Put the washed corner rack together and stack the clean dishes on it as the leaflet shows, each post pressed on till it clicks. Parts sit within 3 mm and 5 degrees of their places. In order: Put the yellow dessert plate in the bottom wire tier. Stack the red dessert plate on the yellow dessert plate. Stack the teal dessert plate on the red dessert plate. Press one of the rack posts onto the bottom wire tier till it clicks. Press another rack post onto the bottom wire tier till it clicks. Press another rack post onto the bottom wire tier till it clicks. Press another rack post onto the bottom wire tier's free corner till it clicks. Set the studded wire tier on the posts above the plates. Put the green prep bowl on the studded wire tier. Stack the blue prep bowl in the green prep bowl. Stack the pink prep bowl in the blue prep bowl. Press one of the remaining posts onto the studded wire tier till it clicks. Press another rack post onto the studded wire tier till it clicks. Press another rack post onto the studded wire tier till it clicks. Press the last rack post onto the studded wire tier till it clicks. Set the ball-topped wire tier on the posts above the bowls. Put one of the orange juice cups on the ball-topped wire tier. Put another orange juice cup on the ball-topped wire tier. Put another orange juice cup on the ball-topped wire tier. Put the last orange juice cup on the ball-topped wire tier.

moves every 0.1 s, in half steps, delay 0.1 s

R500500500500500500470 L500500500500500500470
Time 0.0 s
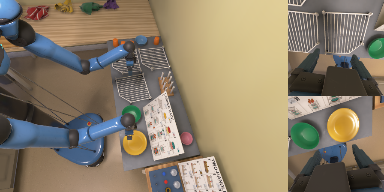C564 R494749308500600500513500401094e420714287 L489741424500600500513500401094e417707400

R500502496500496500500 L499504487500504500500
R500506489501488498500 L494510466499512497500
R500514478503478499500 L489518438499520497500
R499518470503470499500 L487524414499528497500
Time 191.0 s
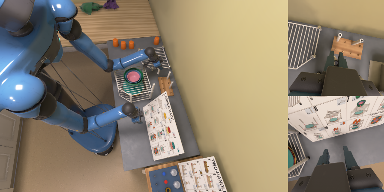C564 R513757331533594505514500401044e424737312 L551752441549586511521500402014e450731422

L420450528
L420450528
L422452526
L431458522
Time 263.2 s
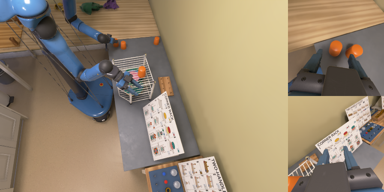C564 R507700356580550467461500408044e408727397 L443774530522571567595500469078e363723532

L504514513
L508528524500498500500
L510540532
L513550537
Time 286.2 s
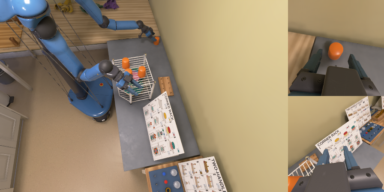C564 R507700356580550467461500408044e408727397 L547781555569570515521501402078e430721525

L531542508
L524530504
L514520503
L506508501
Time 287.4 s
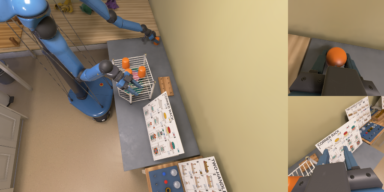C564 R507700356580550467461500408044e408727397 L554791557569570516522501402052e446711529

L498496500500500500490
L500480500500500500490
L502460500
L497446495
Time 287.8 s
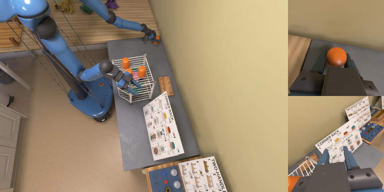C564 R508700356580550467461500408044e408727397 L554788557569571516522501402052e444712529

L494440489
L489442470500504500500
L483442448500508500500
L476442432500510500500
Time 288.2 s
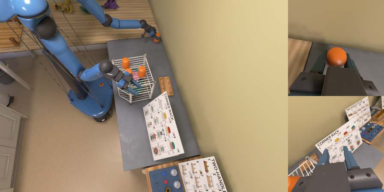C564 R507700356580550466461500408044e408727397 L552775552569571514520501402052e436717525

L473440424500510500500
L474438420500510500500
L474436422500510500500
L474436422498510500500
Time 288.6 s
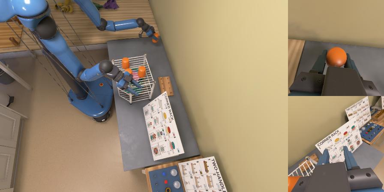C564 R507700355580550466461500408044e408727397 L546761535570571509512501401052e427723519

L474438420498510500500
L474438420500510500500
L474438422500510500500
L472438422500510500500
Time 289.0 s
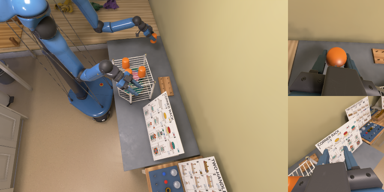C564 R507700356580550466461500408044e408727397 L540747517571571504505501400052e421725515

L472438420500512500500
L474438420500512500500
L474436420500510500500
L474436420500510500500
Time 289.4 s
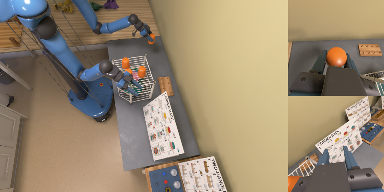C564 R507700356580550466461500408044e408727397 L533733500571571498497501400052e420725511

L474436420500510500500
L474436420500510502500
L474436420498510502500
L472438420498512500500
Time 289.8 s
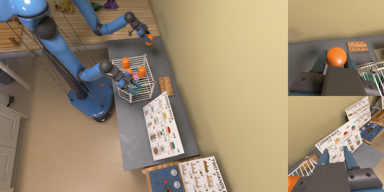C564 R507700356580550466461500408044e408727397 L527719482570571493490501401052e423724506

L472440418500512500500
L471448415500512500500
L468456411500512500500
L466470406500510500500
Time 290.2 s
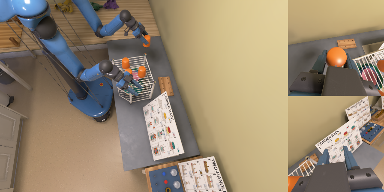C564 R507700356580550466461500408044e408727397 L520706464570571487481500402052e428721498

L467484404500508500500
L465500402500510500500
L465508404500510500500
L467514415500510500500
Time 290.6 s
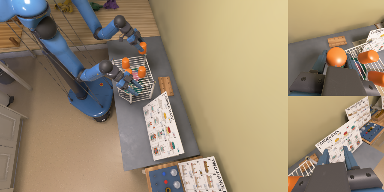C564 R507700355580550466461500408044e408727397 L513704442568571482474501403052e427718488

L472516430498508500500
L482524454498506500500
L492530478
L497520495
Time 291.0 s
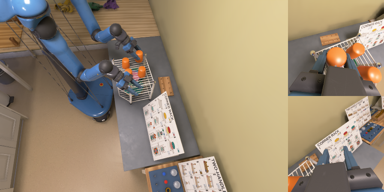C564 R507700355580550467461500408044e408727397 L508709428567571479469501405052e424718484

L500506500
hold
hold
L498514502
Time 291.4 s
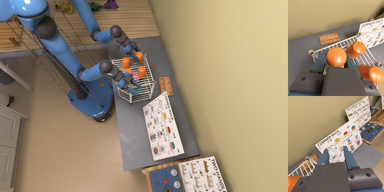C564 R507700356580550467461500408044e408727397 L508711428567571478469500405052e423719484

L500530502
L499534504
L499532504
L500528502
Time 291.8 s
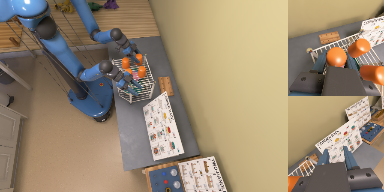C564 R507700355580550467461500408044e408727397 L508717429567571479469500405052e421720486

L498520500
L498510500
L500502500500500500516
L500500500
